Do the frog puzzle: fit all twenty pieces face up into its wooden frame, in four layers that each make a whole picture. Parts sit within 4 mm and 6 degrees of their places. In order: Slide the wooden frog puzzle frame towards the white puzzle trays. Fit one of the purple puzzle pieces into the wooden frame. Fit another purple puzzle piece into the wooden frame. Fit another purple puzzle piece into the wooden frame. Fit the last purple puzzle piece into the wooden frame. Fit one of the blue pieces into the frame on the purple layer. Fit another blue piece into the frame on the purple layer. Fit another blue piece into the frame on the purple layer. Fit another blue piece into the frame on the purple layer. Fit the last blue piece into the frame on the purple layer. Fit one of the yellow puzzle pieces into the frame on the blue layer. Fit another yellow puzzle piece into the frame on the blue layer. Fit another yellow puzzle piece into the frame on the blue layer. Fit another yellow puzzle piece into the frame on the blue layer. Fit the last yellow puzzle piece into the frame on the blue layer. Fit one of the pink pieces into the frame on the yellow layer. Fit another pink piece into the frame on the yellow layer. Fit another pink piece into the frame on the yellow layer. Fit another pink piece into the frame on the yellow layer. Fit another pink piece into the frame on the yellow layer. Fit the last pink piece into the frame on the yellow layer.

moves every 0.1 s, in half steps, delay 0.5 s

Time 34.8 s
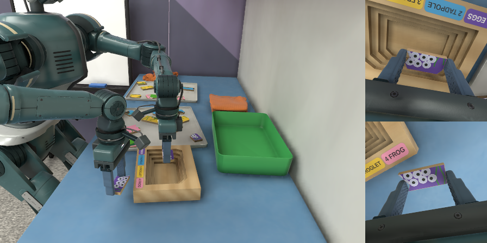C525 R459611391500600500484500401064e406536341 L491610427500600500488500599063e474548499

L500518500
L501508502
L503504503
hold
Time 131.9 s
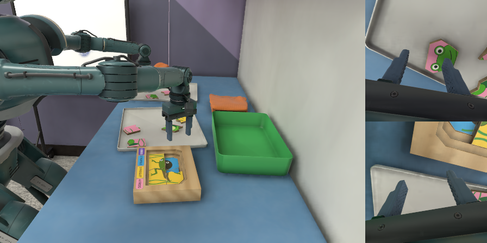C525 R499611463500600500417500444066e466542399 L452616602501600501596499528056e386548569

B510538511
B510537511
B509535511
B509534510
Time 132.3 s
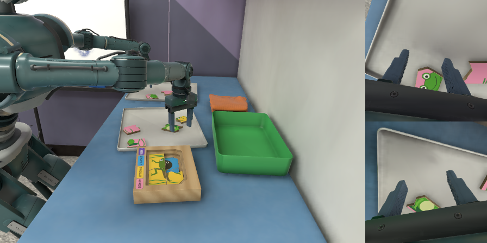C525 R500612482500600500419500442066e469542417 L449616619501600501595499531056e384548585

B508531509
B507527508
B506523508
B506519506
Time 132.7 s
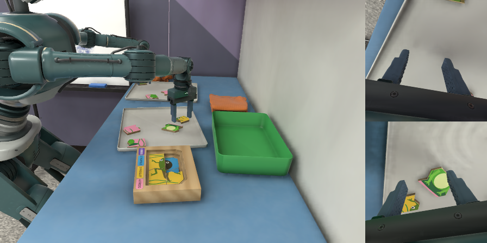C525 R501612502500600500421500439066e472542437 L445616638500600501594499534056e381548602

B504515504
B503510503
hold
hold
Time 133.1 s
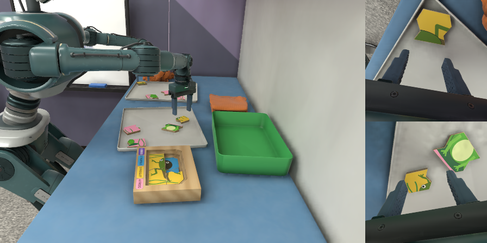C525 R501612519500600500422500437066e474542451 L442616653500600501593499537056e379548614

hold
hold
hold
hold
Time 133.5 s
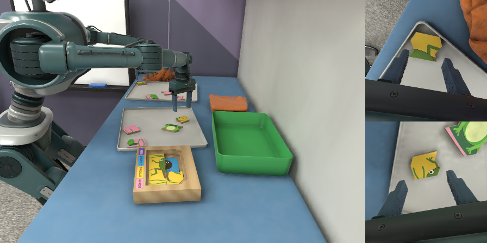C525 R501611526500600500423500436066e474542457 L440616660501600501593499538056e378548619

hold
R499518498 L504514486500498500507
R499538498 L507528475
R499548498501502502500 L504530480
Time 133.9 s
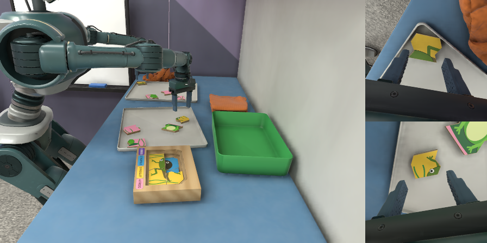C525 R501612526500600500423500436066e474542457 L440616659500600501593499538056e378548619

R499544498 L502522493
R499536498 L500516500
R500524500 L501514502
R500514500 L500510500
R500506500 L500506500
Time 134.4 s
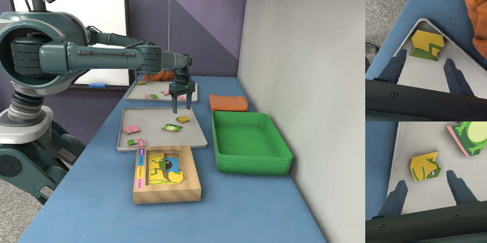C525 R501617526500600500423500436066e474546457 L441620656500600501592499539063e378549619

R500502500
hold
R500500500500500500482 L500500500500500500485
hold
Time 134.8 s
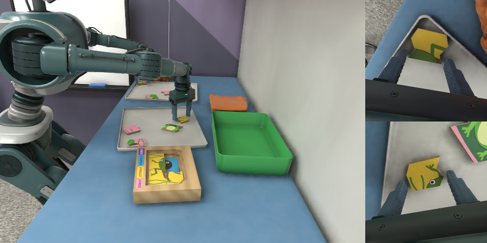C525 R501623525499600501423500437066e473549458 L441623656500600501592499539063e378550618

hold
hold
hold
hold
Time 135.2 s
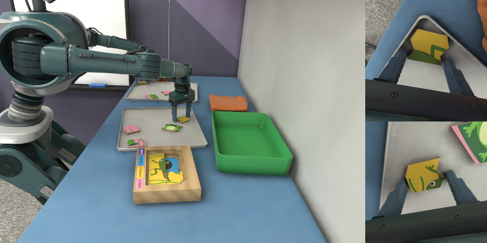C525 R501624525499600501423500437062e473549458 L441624656500600501592499539058e378550618

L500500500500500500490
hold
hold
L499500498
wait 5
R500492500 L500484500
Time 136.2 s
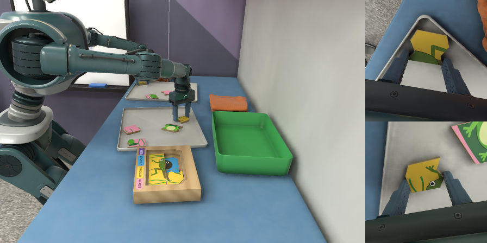C525 R501624525499600501423500437057e473549458 L441624656500600501592499539056e378550618

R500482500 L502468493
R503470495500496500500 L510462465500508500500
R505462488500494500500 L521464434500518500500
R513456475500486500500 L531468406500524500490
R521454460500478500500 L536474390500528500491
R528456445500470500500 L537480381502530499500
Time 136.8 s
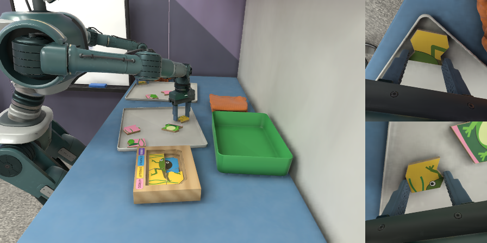C525 R501622525500600501423500437057e473548458 L441620655501600501592499539056e377549619

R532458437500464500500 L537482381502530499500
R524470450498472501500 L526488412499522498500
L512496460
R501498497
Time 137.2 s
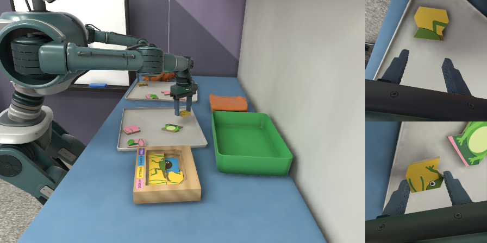C525 R504613520500600501429500429057e476543452 L447614637501600501597499523050e375546619

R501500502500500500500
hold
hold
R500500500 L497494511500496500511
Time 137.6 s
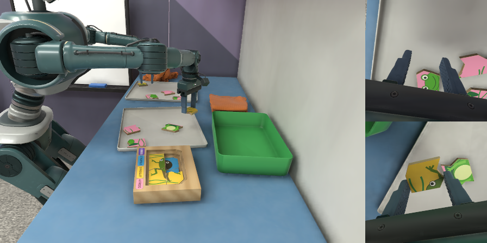C525 R508607511499600500443500418057e478539443 L453611619502600502600498508048e377548619

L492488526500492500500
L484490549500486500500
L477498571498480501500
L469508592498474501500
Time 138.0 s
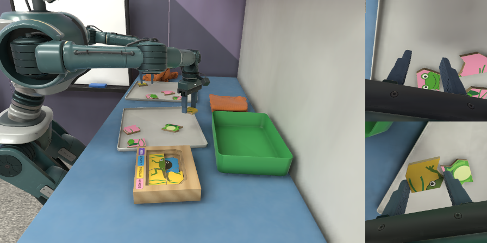C525 R508607511499600500443500418057e478539443 L453611619502600501600498508048e377548619

L466514602499470503500
L468518596499472503500
L473522580501478502500
L482524554500484500500
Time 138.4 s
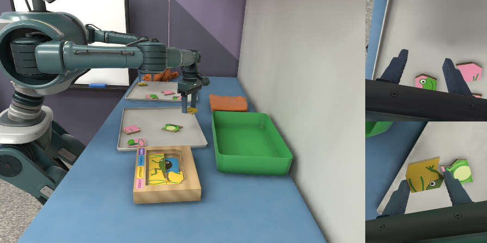C525 R508607511499600500443500418057e478539443 L450610629501600501598498518059e375546619

L490522533500490500500
L497514516
hold
hold
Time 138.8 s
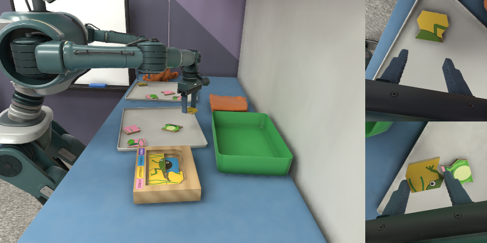C525 R508607511499600500443500418057e478539443 L443613649500600500593500537059e375547619

hold
L500518500500502500500
L502536499500504500500
L502536499
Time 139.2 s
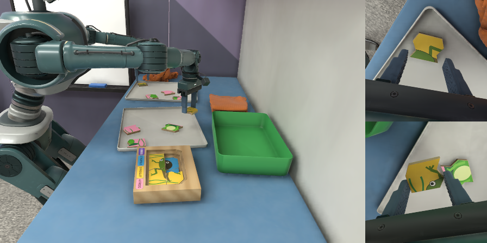C525 R508607511499600500443500418057e478539443 L442616653500600500591500541059e376548619

L500524500
L500512500
L500508500
hold
hold
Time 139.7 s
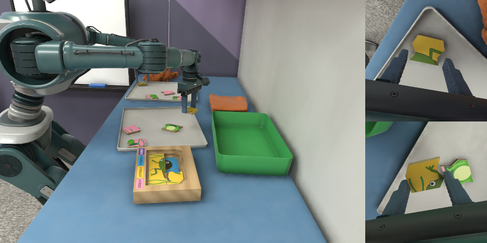C525 R508607511499600500443500418057e478539443 L442621653500600500592500539059e377550618

L500498500500500500483
hold
hold
hold
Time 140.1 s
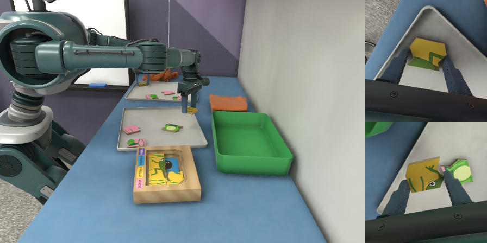C525 R508607511499600500443500418057e478539443 L442624653500600500592500539059e378551618

L500500500
hold
L500500500500500500490
hold
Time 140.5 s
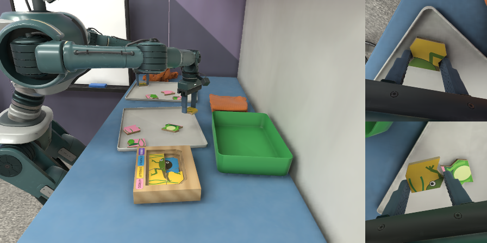C525 R508607511499600500443500418057e478539443 L442624653500600500592500539050e378551618

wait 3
R501492497500498500500 L499484498
R503486491500494500500 L504470492500502500500
R506482479500490500500 L514460466502510499500
R510482465500484500500 L527462434502518499500
R516480451500476500500 L536466409502524499500
R519480441500468500500 L543474392500530500500
R522484432500462500500 L547480384500532500500
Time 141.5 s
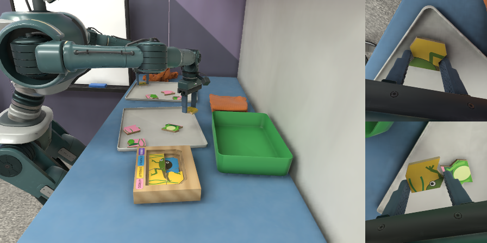C525 R509606510500600500445500417057e478539442 L442620653500600500592500539050e377549618

R523486423500460500500 L546482382499532498500
R524490419500458500500 L546482382499532498500e537518497
R524490419500458500500 L547484384500532500500
R527494420498456501500 L548486382500532500500
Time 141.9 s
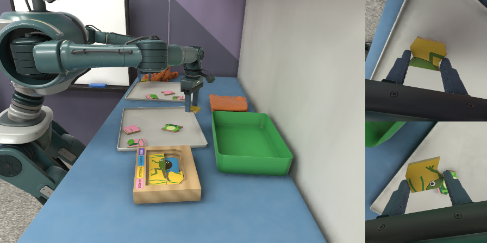C525 R512602501500600500460500408057e479536433 L449614635501600501597499522050e376548619

R527496420498456501500 L546490382502532499500
R524498419500458500500 L547490384501532497500
R524500419500458500500 L548490383499532498500
R522504426500460500500 L546492382500532500500
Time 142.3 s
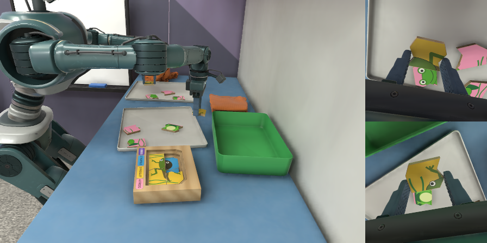C525 R517599484500600501489501401057e479535419 L459610610502600501600499499050e384552618

R521508434500464500500 L546492382502532499500
R518510446500470500500 L547492384501532497500e589520450
R514514458500478500500 L548494383499532498500e589514444
R508516472500486500500 L548496382500532500500e590512433
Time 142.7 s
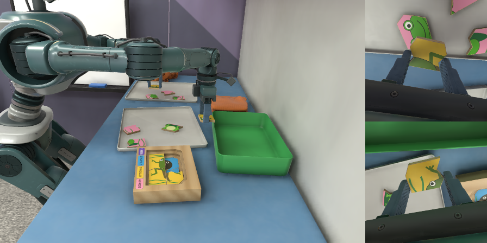C525 R522599467500600500521500402057e476535408 L469608585503600502597498475050e399561613

R503514484500492500500 L548496382502532499500e587508426
R503508495 L548496382501532497500
L546498382499532498500
L546500382502532499500
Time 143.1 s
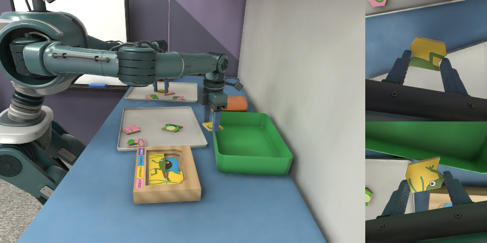C525 R526601455500600500542501409057e474536401 L479606560504600502588498453050e418566602

L548502382502532499500
L547504380502532499500
L546506382500532500500
L541510394499530498500
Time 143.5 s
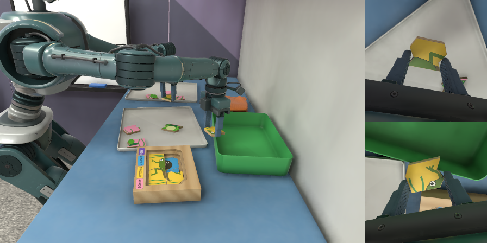C525 R527603453500600500545501411057e474537400 L490606534504600502575498433050e436567585

L534514411501524497500e527480414
L524520438501516497500
L516520463499510498500
L508514485
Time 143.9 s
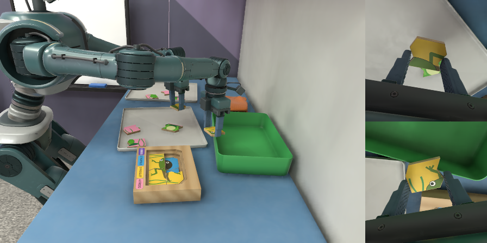C525 R527603453500600500545500411057e474537400 L500606509504600503557500418050e448565563

hold
hold
hold
hold
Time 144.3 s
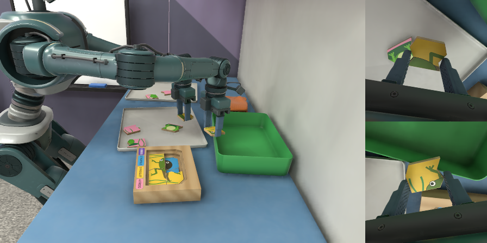C525 R527603453500600500545501411057e474537400 L505610495506600504545501411050e452562549

B500500499
B499496491
B497489477
R499500496 B494481461
B491474447
L499500498 B490470437
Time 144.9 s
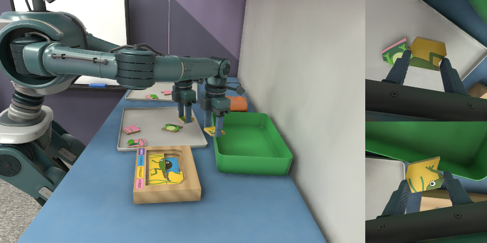C525 R527603453500600500545501411057e474537400 L506610495506600503545500411050e452562548

B489468433
B489468434
B490471439
B492476449
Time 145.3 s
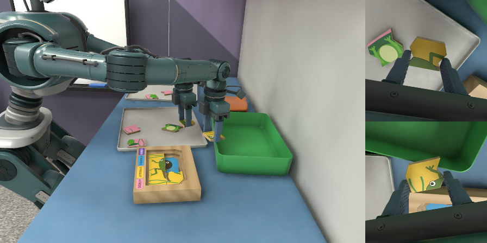C525 R523603436500600500537500407057e464537384 L506610479506600502538500407050e457562533

B494482462
B497490478
hold
hold
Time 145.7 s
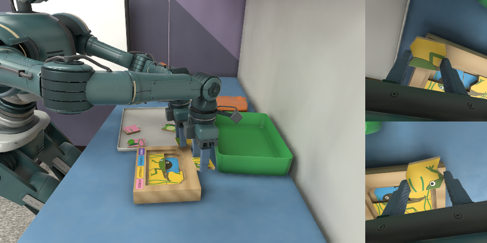C525 R509603394500600501519501402057e441537355 L500611440507600502519500402050e463562503

hold
hold
hold
L500518500501500502500
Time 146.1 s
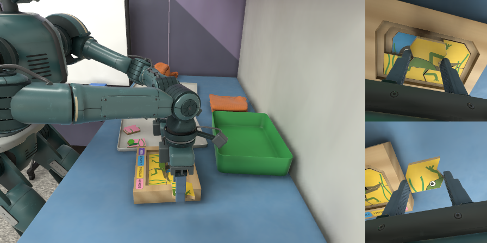C525 R498603375500600501509501400057e430537345 L494610421507600501509501400050e464562491

L499534498503500503500
L499534498
L501520497500500500500
L500510500
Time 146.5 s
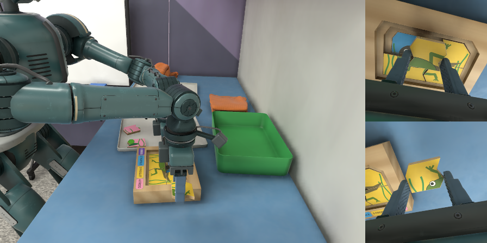C525 R499603376500600501509501400057e431537346 L495610422507600501509500400050e464562491

L497504499499500503500
L497502497499500504500
L499502496500500506500
L499502498501500508500
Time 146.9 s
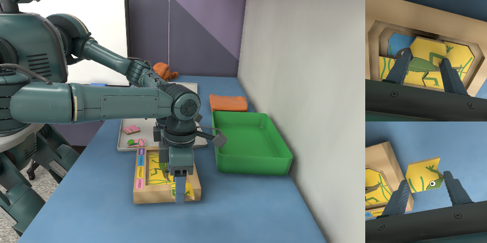C525 R499603375500600501509501400057e431537345 L494616422506600502509502400050e463564490

L499502498498500507500
L499502498
hold
hold
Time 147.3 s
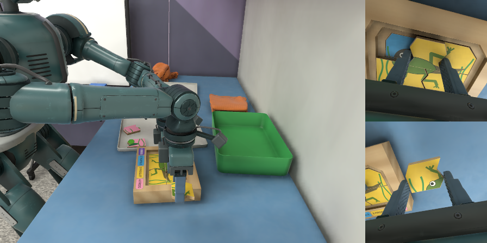C525 R499603375500600501509501400057e431537345 L494617421504600502509501400050e462565489

L499500498500500500510
L499500498500500500505
hold
hold
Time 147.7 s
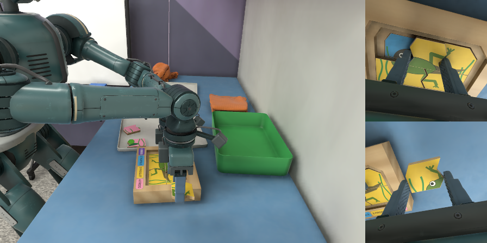C525 R499603376500600501509501400057e431537345 L494617421500600501510501400050e462565488

hold
hold
R499496504 L500494500
R499490509 L500484500
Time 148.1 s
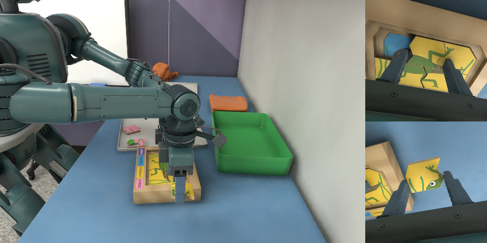C525 R499603375500600501509501400057e431537345 L494617421500600501510501400055e462565488

R498486520 L501476515500504500500
R497488535499500498500 L502472539500510500500
R494492552 L504472572500518500500
R492496568497500499500 L504476604500524500500
R492502578497500497500 L503482625500530500500e513500624
R490506587 L503488633500532500500
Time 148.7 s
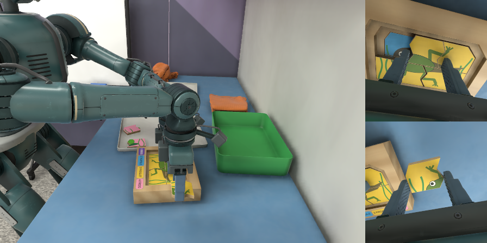C525 R499601377500600501509501400057e431537346 L494615421500600501509501400055e463564489

R489510590499498496500 L503492633503532501517
R491514589 L501494634503532501500
R491518589499500496500 L504496635503534501500
R489518590499500496500 L504498635500534500500
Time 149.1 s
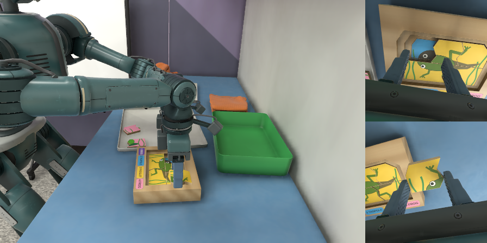C525 R497600389501600499509499400057e434536350 L495610438500600501495501400055e466565510

R490520585497500497500 L503498633500534500500
R490522579 L501498634503532501500e450474605
R492524568499500498500 L503502633503532501500e445470596
R494526554 L503502633501532502500
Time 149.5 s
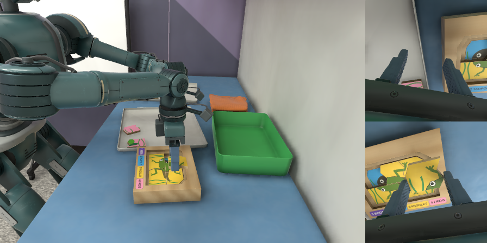C525 R495602407503600498510498401057e440537358 L495608466500600501471501404069e462564536

R496524539499500498500 L503502632500534500500
R497520524 L505502631502534499500
R499514511 L503504633503534501500
L503504633501532502500
